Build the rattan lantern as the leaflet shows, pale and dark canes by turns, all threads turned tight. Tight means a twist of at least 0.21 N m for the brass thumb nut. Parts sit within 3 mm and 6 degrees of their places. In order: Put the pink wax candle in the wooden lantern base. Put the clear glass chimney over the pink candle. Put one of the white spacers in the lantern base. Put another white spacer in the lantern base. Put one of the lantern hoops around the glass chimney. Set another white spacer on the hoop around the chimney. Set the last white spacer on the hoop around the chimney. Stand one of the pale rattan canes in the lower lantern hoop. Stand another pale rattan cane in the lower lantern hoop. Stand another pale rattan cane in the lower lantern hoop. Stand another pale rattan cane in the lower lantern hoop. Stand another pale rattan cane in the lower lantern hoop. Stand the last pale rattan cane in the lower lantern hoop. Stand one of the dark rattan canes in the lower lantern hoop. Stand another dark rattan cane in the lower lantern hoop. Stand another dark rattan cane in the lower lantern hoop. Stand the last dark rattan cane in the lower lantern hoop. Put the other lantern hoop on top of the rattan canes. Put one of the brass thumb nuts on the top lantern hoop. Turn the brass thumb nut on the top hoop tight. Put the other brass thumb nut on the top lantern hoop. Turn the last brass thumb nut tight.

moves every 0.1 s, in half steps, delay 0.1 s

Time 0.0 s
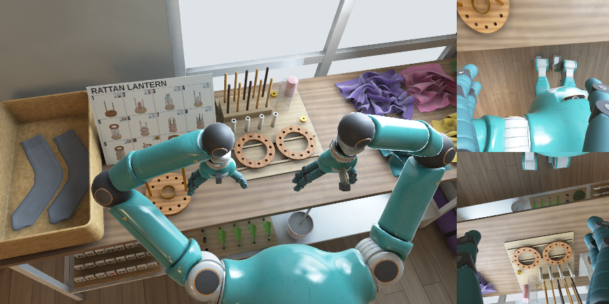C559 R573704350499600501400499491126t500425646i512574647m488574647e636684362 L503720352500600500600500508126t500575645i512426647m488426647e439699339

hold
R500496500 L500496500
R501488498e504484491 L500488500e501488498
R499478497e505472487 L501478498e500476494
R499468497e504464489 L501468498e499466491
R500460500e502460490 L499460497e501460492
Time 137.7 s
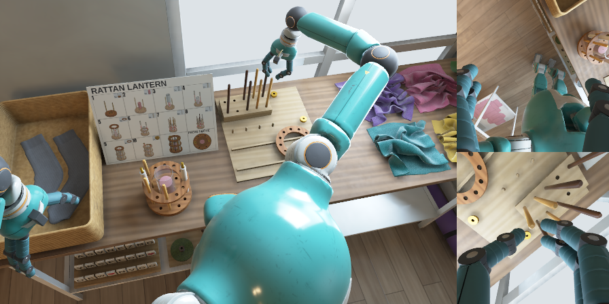C559 R552736473483599497411486543018t500482645i512517647m488517647e607666417 L423668302500600500540500592126t500575645i512426647m488426647e420646235

R500526500
R502516500
hold
R500500500
hold
Rt500504501i500496501
hold
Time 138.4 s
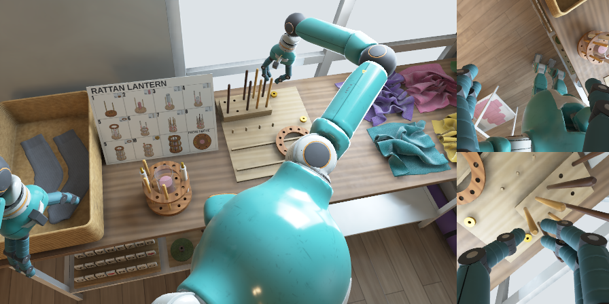C559 R552740474483598497411486543018t500482645i512517647m488517647e606666418 L423668302500600500540500592126t500575645i512426647m488426647e420646235

Rt500505501
Rt500506500i500495500
Rt500505499i500495499
Ri500495499
Rt500502499i500495499
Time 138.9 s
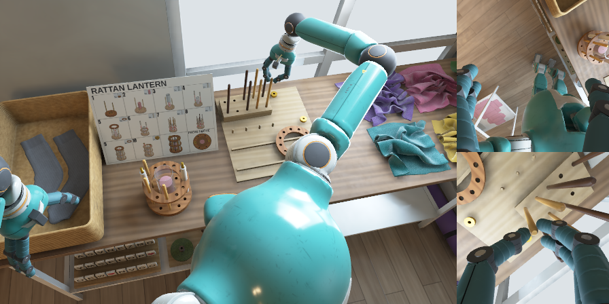C559 R552740474483598497411486543008t500489646i512512648m488517647e606666418 L423668302500600500540500592126t500575645i512426647m488426647e420646235

Rt500503499i500493498
Rt500505499
Rt500506498i500492497
Rt500507497
hold
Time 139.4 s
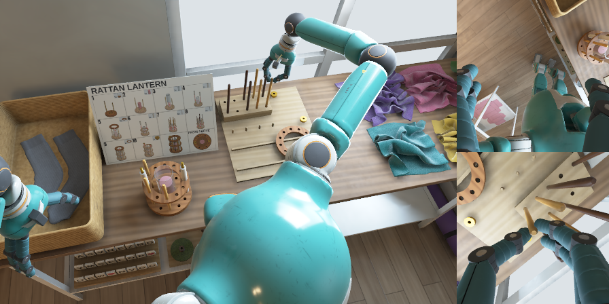C559 R552740474483598497411486543006t500490646i512510647m488517647e606666418 L423668302500600500540500592126t500575645i512426647m488426647e420646235

hold
R500470500
R500436500
R500414500
R500404500500498498500
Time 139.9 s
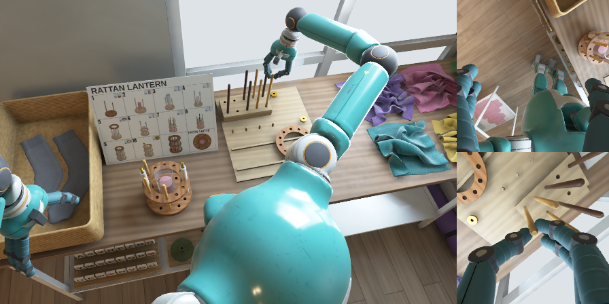C559 R552733474483598497411486543005t500491646i512510647m488517647e607666417 L423668302500600500540500592126t500575645i512426647m488426647e420646235

R500400500500496498500
R498398500500494500500
R498398500500492500500
R498398496498492500500
R489402485498492500500
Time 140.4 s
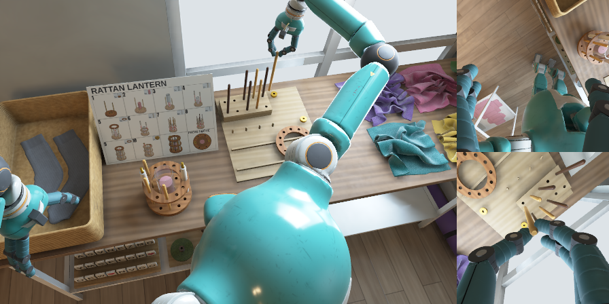C559 R553706473483599497409485539005t500491646i512510647m488517647e606664417 L423668302500600500540500592126t500575645i512426647m488426647e420646235

R477410472500492500500
R460430452500492498500
R450452435500492498500
R443474424500492500500
R437488420500494502500
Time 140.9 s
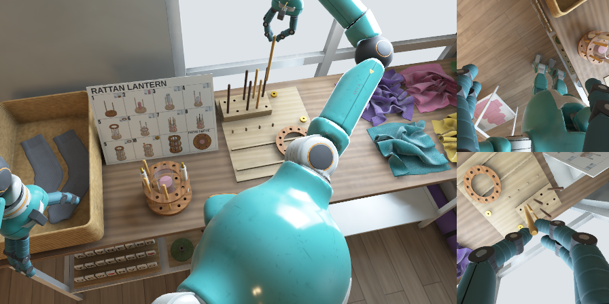C559 R545684463484599496406486532005t500491646i512510647m488517647e602660419 L423668302500600500540500592126t500575645i512426647m488426647e420646235

R437494420498494500500
R437496420498494500500
R437496420498494500500
R437496420498492502500e478480502
R437496420498492502500e474472504
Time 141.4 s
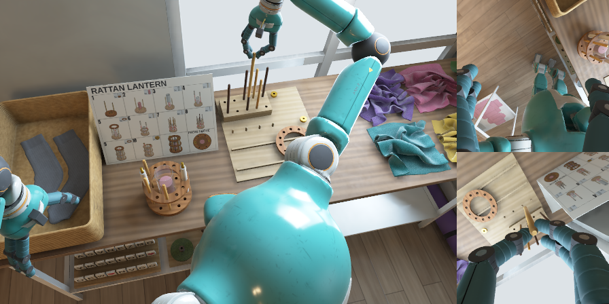C559 R528682441485599495404486526005t500491646i512510647m488517647e598658420 L423668302500600500540500592126t500575645i512426647m488426647e420646235

R436494416500494502500
R435496418500494500500
R437496420498492500500
R437496420498492500500
R437496420500494502500e448464501
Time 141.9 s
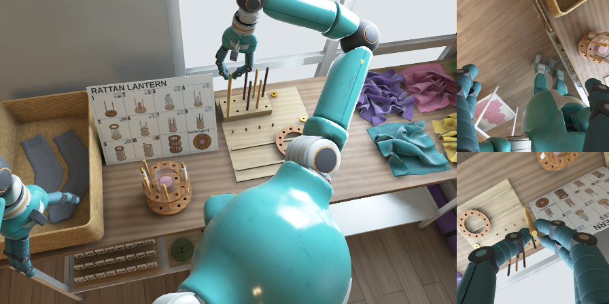C559 R510681419485599494403486519005t500491646i512510647m488517647e588649422 L423668302500600500540500592126t500575645i512426647m488426647e420646235

R437494420500494502500e442458495
R439494418498494500500
R439494420498494500500
R437494420500492502500
R437496420500492502500e425462481
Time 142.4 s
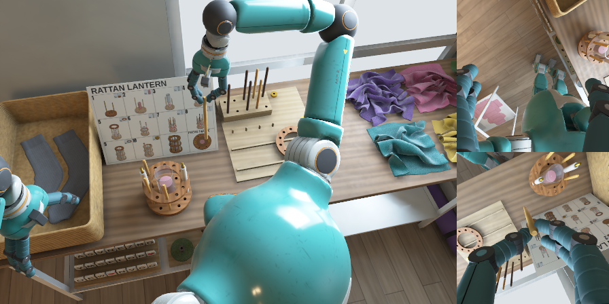C559 R493679396485599493402486514005t500491646i512510647m488517647e570638421 L423668302500600500540500592126t500575645i512426647m488426647e420646235

R439502422498494500500e422464475
R444524428498494500500e432476479
R455552444500492502500
R473574467500492502500
R491590489498494500500
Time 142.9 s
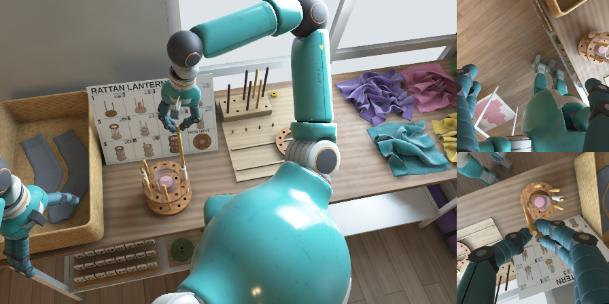C559 R477684376486599492401486506005t500491646i512510647m488517647e550631415 L423668302500600500540500592126t500575645i512426647m488426647e420646235

R500580498498494502500
R502556500500496502500e495514510
R500532502e500504504
R500516500
hold
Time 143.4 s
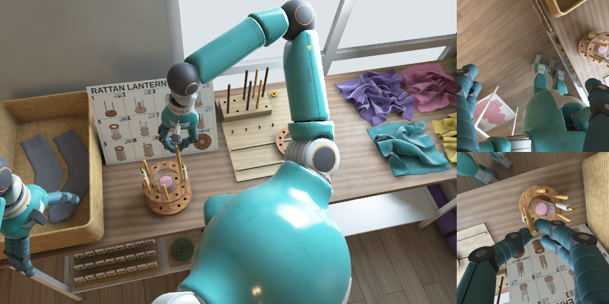C559 R475702375486599491401486503005t500491646i512510647m488517647e546636419 L423668302500600500540500592126t500575645i512426647m488426647e420646235

hold
hold
hold
R500516500
R498532498
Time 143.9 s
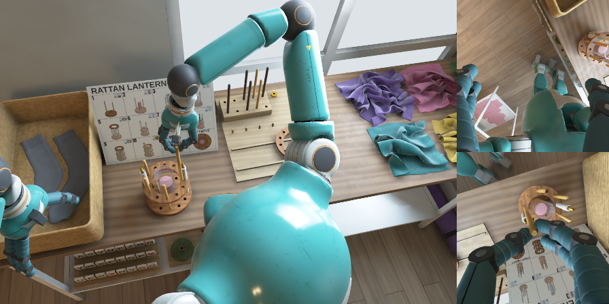C559 R475703375486599491401486503005t500491646i512510647m488517647e546636419 L423668302500600500540500592126t500575645i512426647m488426647e420646235

R498538498
R500534498
R500532498498500500500
R500530498
R500532500
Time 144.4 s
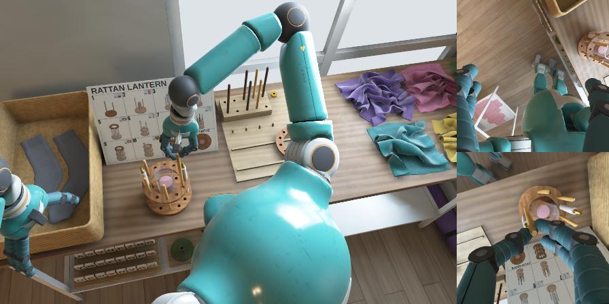C559 R475712374486599491401486503005t500491646i512510647m488517647e543639420 L423668302500600500540500592126t500575645i512426647m488426647e420646235

R500536500e490506501
R500548500e482508498
R500560500
R500566500
R500564502
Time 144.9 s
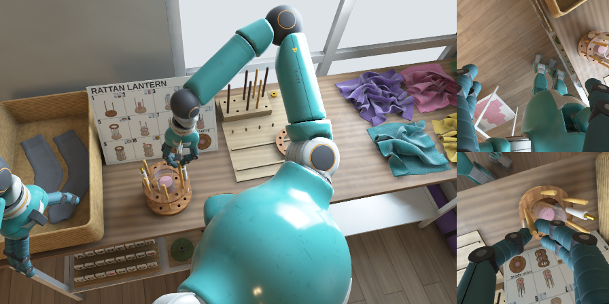C559 R475724374486599491401486503005t500491646i512510647m488517647e539642421 L423668302500600500540500592126t500575645i512426647m488426647e420645235

R500554500
R502542500
R500532500
R500526500
R500516500
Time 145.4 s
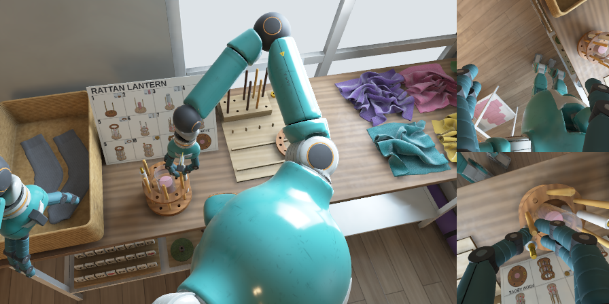C559 R475738374486599491401486503005t500491646i512510647m488517647e534648423 L423668302500600500540500592126t500575645i512426647m488426647e420645235

hold
hold
Rt500499500i500498499
R500498502t500499500i500499500
Ri500501500m500501500
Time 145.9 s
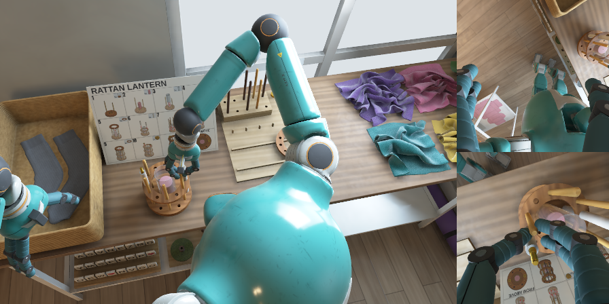C559 R475740374486599491401486503007t500490646i512510648m488517647e533649423 L423668302500600500540500592126t500575645i512426647m488426647e420645235

R500494500t500499500i500502500m500503500
R502468502t500498500i500503500m500504500e513480493
R507442509t500496500i500504500m500505500
R521432530500504500500t500493500i500506499m500503500
R537438554500506500500i500504499m500499500
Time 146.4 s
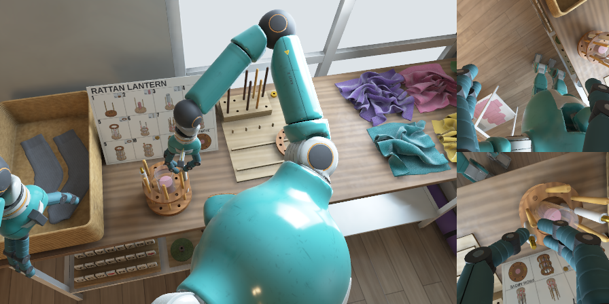C559 R476731376486599491401486503014t500486646i512514648m488522647e537646423 L423668302500600500540500592126t500575645i512426647m488426647e420646235

R549464573500506500500m500496500
R556490584500508498500m500495500e599516517
R560502586500510498500e599524511
R558504586502508500500e598526505
R558506586502508500500
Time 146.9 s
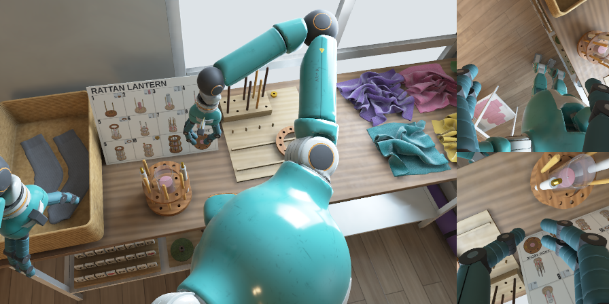C559 R491725397485599492402486511019t500482646i512518647m488517647e564648427 L423668302500600500540500592126t500575645i512426647m488426647e420646235

R560504586500510500500
R560506588500510498500i500499500
R558506586502508498500
R558504586502508500500
R558504586502508500500
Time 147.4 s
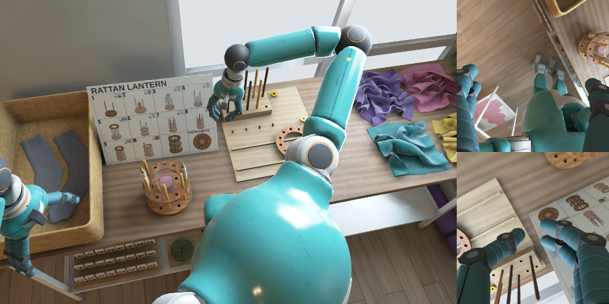C559 R508727421484599493403486519018t500482646i512517647m488517647e588657425 L423668302500600500540500592126t500575645i512426647m488426647e420646235

R558504586500508498500
R558506588500510498500
R558506588502510500500
R558504586502508500500
R560504586502508500500
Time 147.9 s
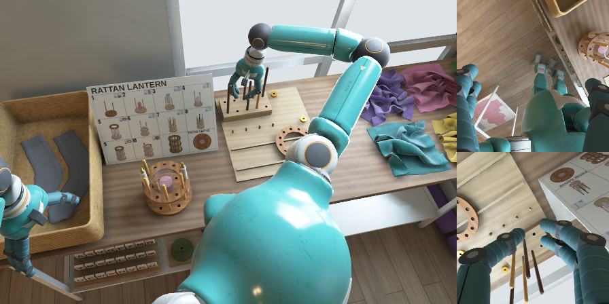C559 R524728445484599494405486527018t500482646i512517647m488517647e601662420 L423668302500600500540500592126t500575645i512426647m488426647e420646235

R558504586500510498500
R558504586500510498500
R555508582502508500500
R541516560502506500500
R525524536
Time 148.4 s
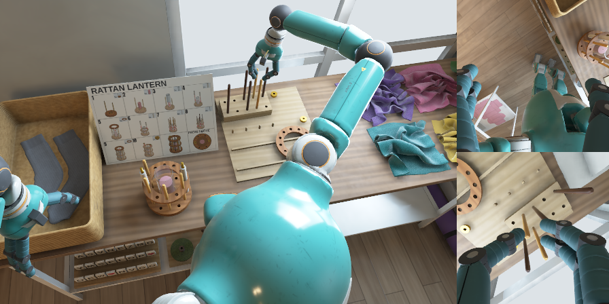C559 R540730468483598496407486535018t500482646i512517647m488517647e603663419 L423668302500600500540500592126t500575645i512426647m488426647e420645235

R510518517
R503508506
R502504502
hold
hold
